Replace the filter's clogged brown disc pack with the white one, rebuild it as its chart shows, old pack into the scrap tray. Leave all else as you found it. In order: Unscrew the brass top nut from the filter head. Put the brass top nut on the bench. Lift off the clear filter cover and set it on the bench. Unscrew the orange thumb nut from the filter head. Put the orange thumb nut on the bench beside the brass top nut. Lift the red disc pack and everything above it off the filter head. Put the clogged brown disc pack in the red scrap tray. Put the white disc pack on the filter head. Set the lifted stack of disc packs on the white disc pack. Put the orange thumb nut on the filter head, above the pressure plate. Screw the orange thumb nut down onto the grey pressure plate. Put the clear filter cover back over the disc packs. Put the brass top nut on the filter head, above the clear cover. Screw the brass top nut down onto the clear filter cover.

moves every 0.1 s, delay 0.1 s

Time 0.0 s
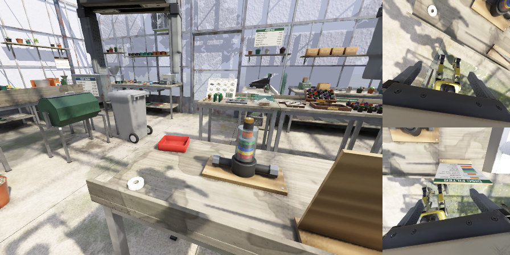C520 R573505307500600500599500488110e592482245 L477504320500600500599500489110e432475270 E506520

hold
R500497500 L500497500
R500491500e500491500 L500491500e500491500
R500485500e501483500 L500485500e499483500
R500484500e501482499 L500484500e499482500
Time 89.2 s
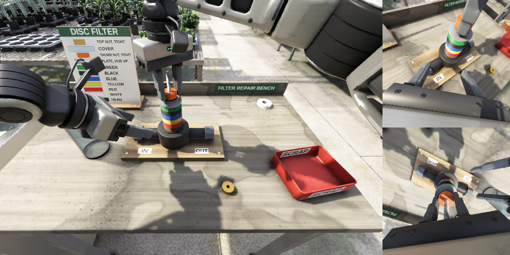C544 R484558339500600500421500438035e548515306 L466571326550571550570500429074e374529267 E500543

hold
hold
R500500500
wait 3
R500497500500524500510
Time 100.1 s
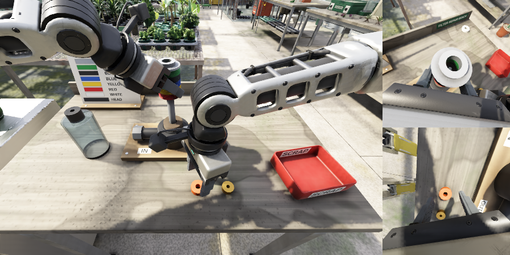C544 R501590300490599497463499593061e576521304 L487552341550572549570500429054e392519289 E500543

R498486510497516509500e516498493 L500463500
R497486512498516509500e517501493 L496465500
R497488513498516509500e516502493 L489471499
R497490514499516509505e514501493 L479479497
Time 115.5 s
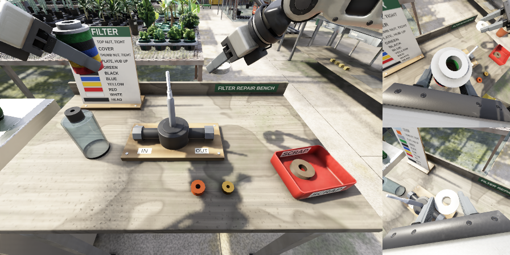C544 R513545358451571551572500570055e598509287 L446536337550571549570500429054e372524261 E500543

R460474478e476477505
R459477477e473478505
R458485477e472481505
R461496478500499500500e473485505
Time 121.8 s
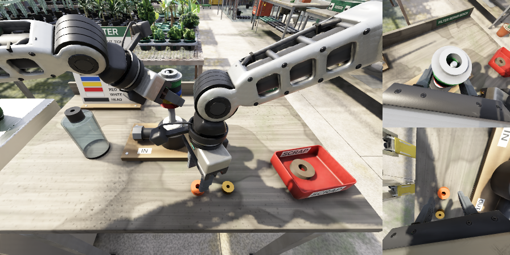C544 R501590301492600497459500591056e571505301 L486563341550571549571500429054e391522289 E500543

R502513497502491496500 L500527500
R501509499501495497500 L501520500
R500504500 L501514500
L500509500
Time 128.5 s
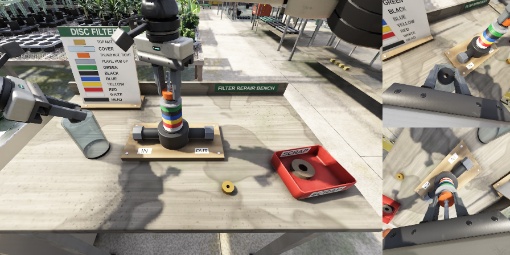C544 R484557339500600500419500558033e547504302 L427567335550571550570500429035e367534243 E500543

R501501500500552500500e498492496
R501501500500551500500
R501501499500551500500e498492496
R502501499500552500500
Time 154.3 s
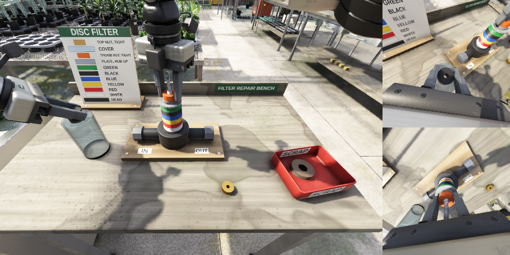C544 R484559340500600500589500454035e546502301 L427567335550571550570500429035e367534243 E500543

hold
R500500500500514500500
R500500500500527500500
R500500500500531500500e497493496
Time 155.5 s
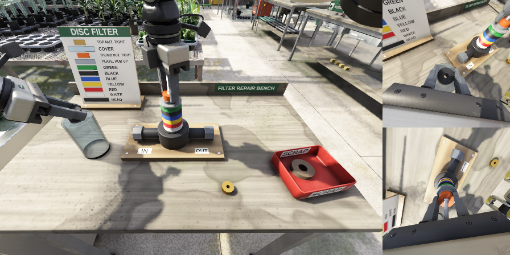C544 R484559340500600500556500417039e545499300 L427567335550571550570500429035e367534243 E500543

hold
R500498499500499500500 L500498500
R500487500500491500500 L500486500
R500473500500482500500 L501472500
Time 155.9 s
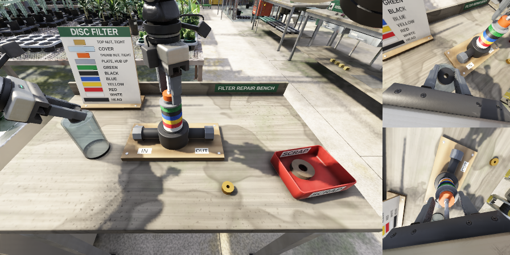C544 R484559340500600500555500416057e545499300 L427567335550571550570500429035e367534243 E500543

R500461500500473500500 L506460501
R501455499500468500500e493489492 L511452502
R506459493500468500500e500486492 L517451502
R512469486500470500500e513487494 L522453502
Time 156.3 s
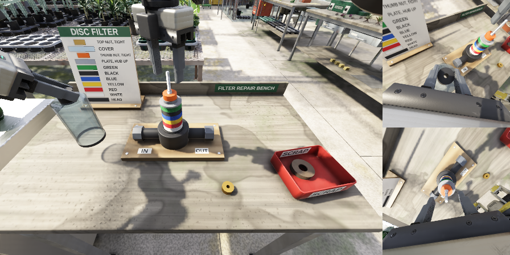C544 R485543340500600500582500442057e543496297 L430550335550571550570500429035e368531247 E500543

R521490478500469500500e532490497 L527455504
R527510471500467500497e545496499 L530458505
R528523469500466500500e547504500 L534460504
R527529470499466500500e542510501 L536462504
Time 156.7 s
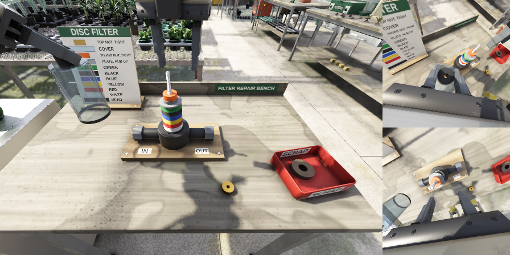C544 R493537330500600501599500488054e556492295 L441531337550571550570500429035e372523260 E500543

R526533471499466500500 L537465505
R524536473499466500500 L539467506e523471526
R523537474500465499500 L541469506
R522538475500465499500 L543471505
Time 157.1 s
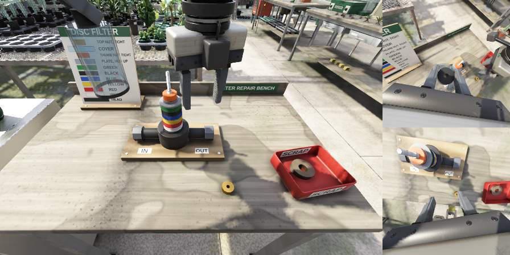C544 R504552317500600500592500539054e573498296 L458515338550571550570500429035e381511272 E500543

R521539477499466500500 L545475506
R520541478499466500500e522522500 L545480506
R518542480500466500500e518521499 L542491506
R516543481500465500500e515523500 L535504504e522490512
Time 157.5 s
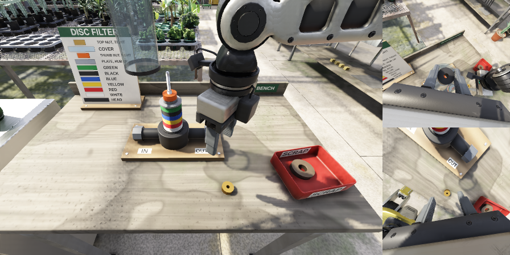C544 R514569307500600500559500581054e585508296 L477504341550571550570500429035e395500283 E500543

R514544484500466499500 L520521503e506501506
R511543488500468500500 L507535501e494511503
R506536493500477500500 L499543500e488517501
R503527497500487500500 L499543500e488517501
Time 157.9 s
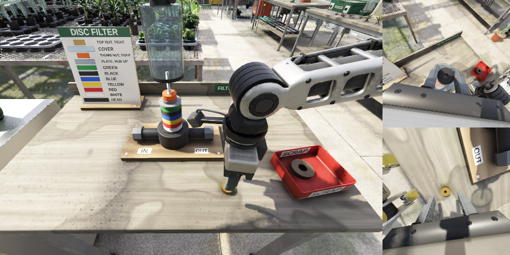C544 R520589300500600500511500599054e590518297 L488512342550571550571501429035e399500287 E500543

R501514499500494500500 L500542499e490516501
R500504500 L500541499
R500500500 L499533500
L499523500
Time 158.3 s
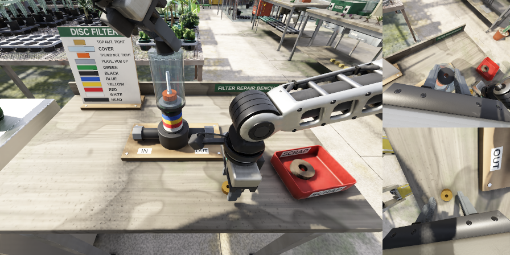C544 R520596299500600500498500600054e590522297 L488531342550571550570500429035e395508287 E500543

L500511499
R500500500 L500503499
hold
hold
R500501500 L500501500
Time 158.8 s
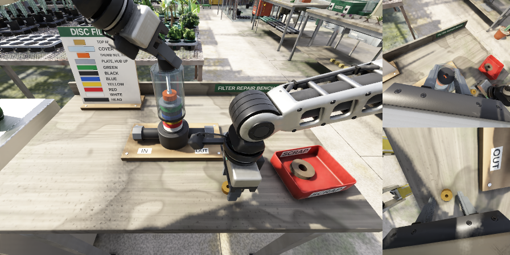C544 R520596299500600500498500600054e590522297 L487537342550571550570500429035e394510288 E500543

R500503500 L500503500
R500505501 L500505500
R499505501 L500505500
R499505501 L500505500
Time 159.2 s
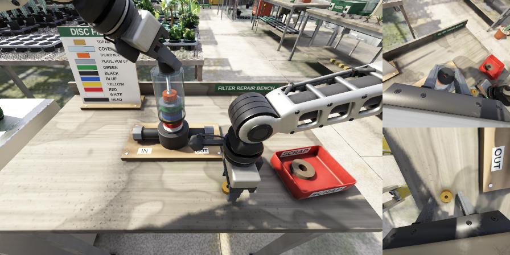C544 R520598299500600500498500600054e590523298 L487539342550571550570500429035e394511288 E500543

R500505500 L500505500
R500504500 L500505500
R500504500 L500505500
R500504500 L500506500
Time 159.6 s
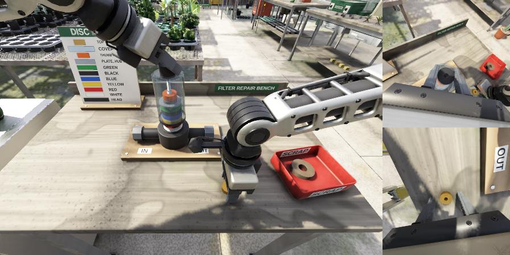C544 R520600299500600500498500600054e590524298 L487541342550571550570500429035e394512288 E500543

R500504500 L500506500
R500503500500500500466 L500505499
L500505499
L500505500
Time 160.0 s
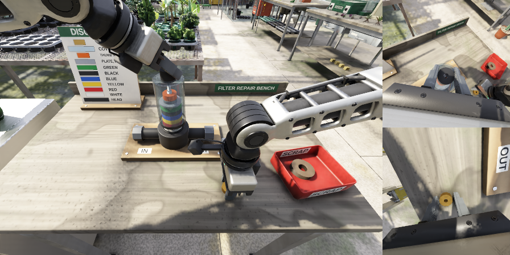C544 R520601299500600500498500600029e590525298 L488544342550571550570500429035e393513288 E500543

L500505500
L500505500
L500505500
L500505500
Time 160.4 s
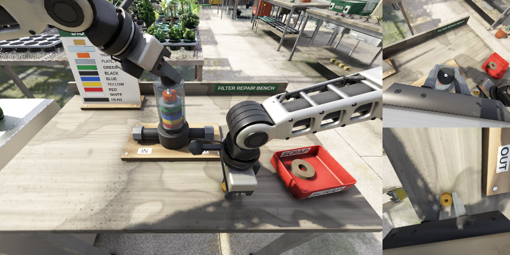C544 R520601299500600500498500600029e590525298 L488546342550571550570500429035e393514288 E500543

L500505500e499499499
L500505500
L500504500
hold
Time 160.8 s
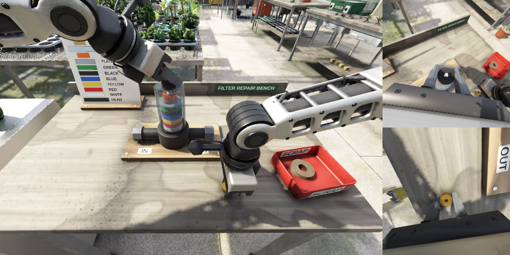C544 R520601299500600500498500600029e590525298 L488549342550571550570500429035e393514288 E500543

hold
hold
R500488500500492500500 L500500500500500500530
R499474501500482500500 L498499498
R497463503500475500500 L491496491
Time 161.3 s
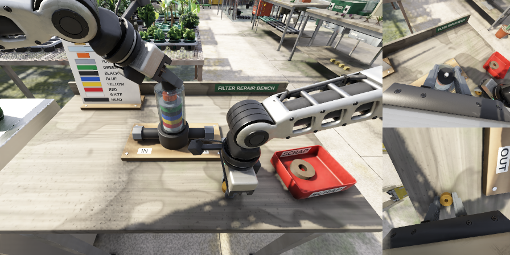C544 R520599299500600500494500600029e590524298 L488549342550571550570500429050e393515288 E500543

R494457506500470499500 L483492483
R491455509500468499500 L474488477
R488456512500468500500 L467486474
R486458515500467500500e488483501 L462485478
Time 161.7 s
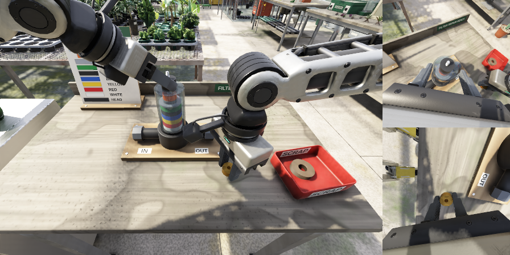C544 R518581302500600500452500588029e589516297 L480546336550571550570500429065e386515282 E500543

R484460518500467500500e484484503 L459486483
R482461520500467500500e481488505 L456488489
R481463521500467500500e478490506 L457493494
R479465523500467500500e475492507 L468502497
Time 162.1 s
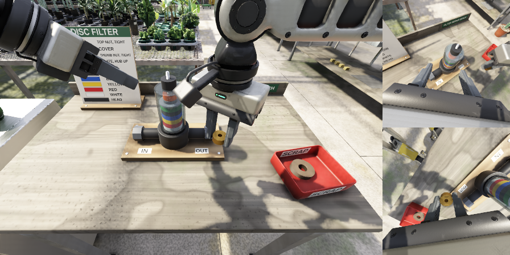C544 R511563310500600500416500554029e582510298 L462540328550571550570500429065e375520265 E500543

R478466524500467500500e472492507 L481509499
R477468526501467500500e469492506 L492509501
R476470527501467501500e466493505
R475472528500468501500e463494504 L500500500
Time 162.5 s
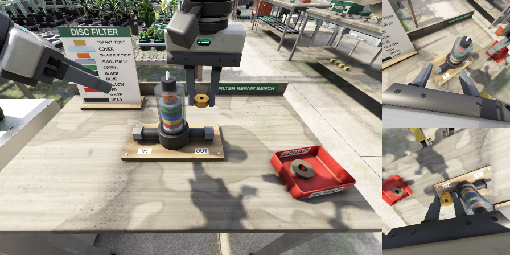C544 R501548320500600500400500506029e569506301 L452542327550571550570500429065e371524257 E500543

R474476529500468500500e459490500
R472482530501468500500e456489496
R473489530501471501500e456495496
R482502522501479501500
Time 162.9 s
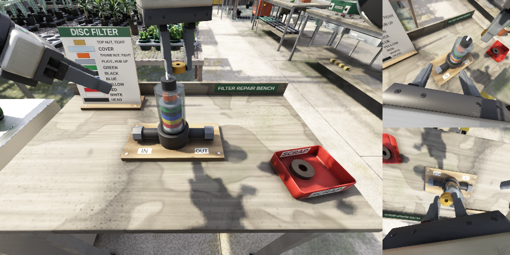C544 R490537333500600499409500458029e551502302 L452542327550571550570500429065e371524257 E500543

R491512512501488500500
R497510506
hold
R500501500
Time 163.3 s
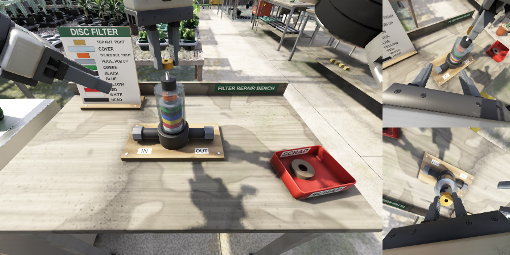C544 R484539339500600500420500440029e542504302 L452542327550571550570500429065e371524257 E500543

hold
hold
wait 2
R500502500
R500504500
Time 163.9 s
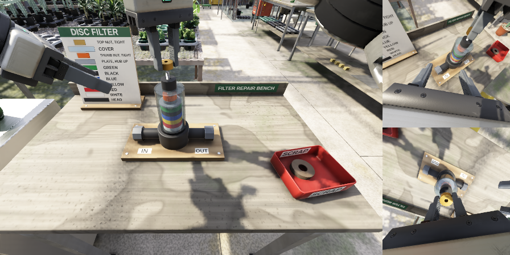C544 R484539339500600500420500440029e543504302 L452542327550571550570500429065e371524257 E500543

R500505499
R500506499
R500506500
R501505500
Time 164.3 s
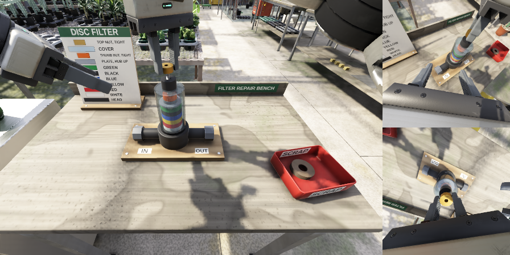C544 R484542339500600500420500440029e544505303 L452542327550571550570500429065e371524257 E500543

R501505500
R500505500
R500504500
hold
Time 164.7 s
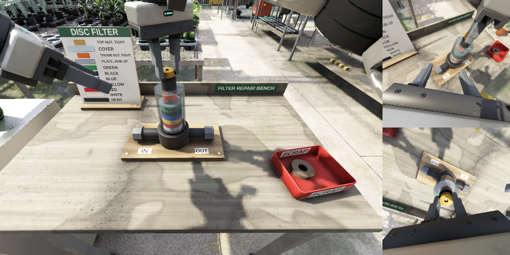C544 R485544339500600500420500440029e544507303 L452542327550571550570500429065e371524257 E500543

R500500500
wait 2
R500500500500523500500
R500500500500546500500e501495498
R500500500500553500500
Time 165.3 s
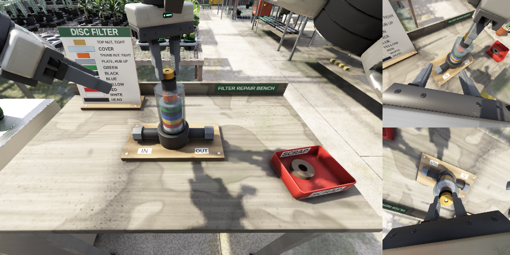C544 R484544339500600500412500452029e545507303 L452542327550571550570500429065e371524257 E500543

R500500500500554500500e501494497
R500500500500555500500
R501500500500555500500
R501500500500555500500e500493497
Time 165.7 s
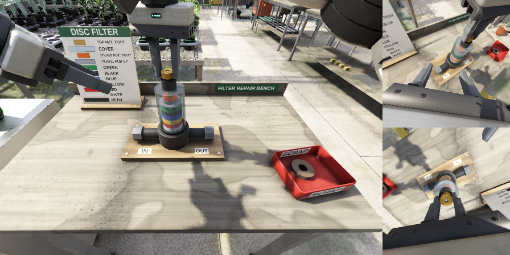C544 R484545339500600500405500532029e545504302 L452542327550571550570500429065e371524257 E500543

R501500500500555500500 L500500500
R501500500500554500500
R501500500500554500500e499493497
R501500500500555499500
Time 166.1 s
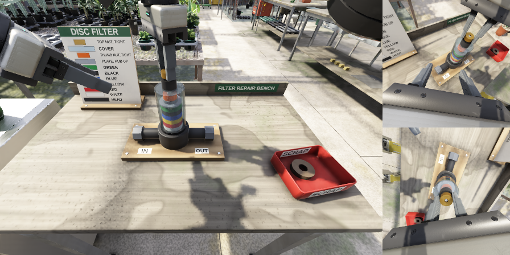C544 R484544339500600500460500592029e545502301 L452542327550571550570500429065e371524257 E500543

R501500499500555499500e499492495
R501500499500555500500
R501500499500555500500e499493496
R501500499499554500500
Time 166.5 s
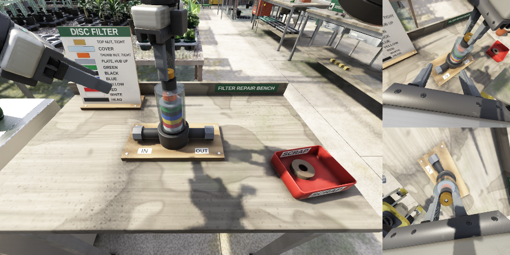C544 R484545339500600500541500591029e544499299 L452542327550571550570500429065e371524257 E500543

R501500499499554500500e497492495
R501500498499555500500
R501500498499555500500
R501500498499554500500e497492494
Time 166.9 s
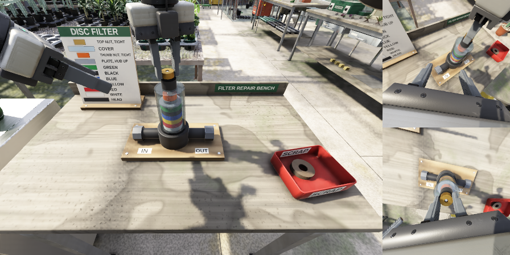C544 R484544340500600500595500530029e543496297 L452542327550571550570500429065e371524257 E500543

R500500498499554500500
R500500498499555500500
R500500498500555500500
R500500498500554500500
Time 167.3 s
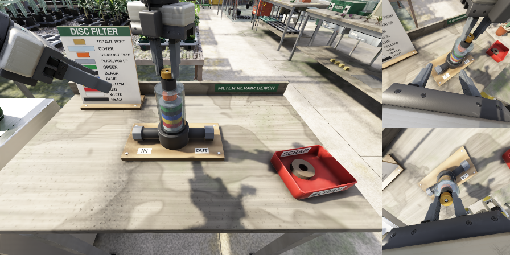C544 R485544340500600500586500450029e542493295 L452542327550571550570500429065e371524257 E500543

R500500498499554500500e499498499
R500500499499554500500
R500500499500551500500
R500500499500532500500
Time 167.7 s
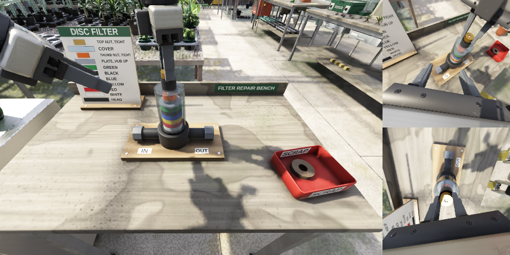C544 R485545339500600500521500402029e541491294 L452542327550571550570500429065e371524257 E500543

hold
hold
hold
R500500499500477500510
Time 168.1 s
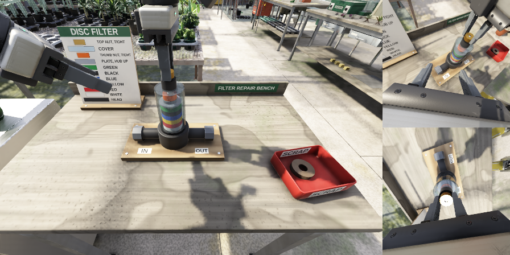C544 R485545339500600500493500400029e541491293 L452542327550571550570500429065e371524257 E500543

R500500499500454500500
R500500499500446500500
R500500499500445500500e502507506
R500500499500444500500
